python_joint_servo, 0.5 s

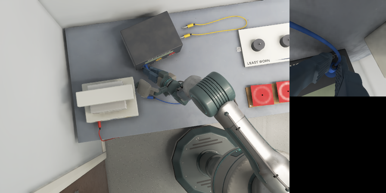R joints -26 80 97 -13 -53 41, 607 336 939, 64 52 -56, -21 82 53, 12. Torso joints 495. Base. Camera 336 393 2311, 11 -2 -99, -21 -98 -1
arm.servo_j([-0.458, 1.404, 1.688, -0.232, -0.929, 0.707])
arm.gripper.move(0.012)
torso.move(0.495)
base.move(0.000, 0.000, 0.000)

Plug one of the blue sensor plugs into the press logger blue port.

arm.servo_j([-0.456, 1.408, 1.666, -0.232, -0.925, 0.708])
arm.gripper.move(0.000)
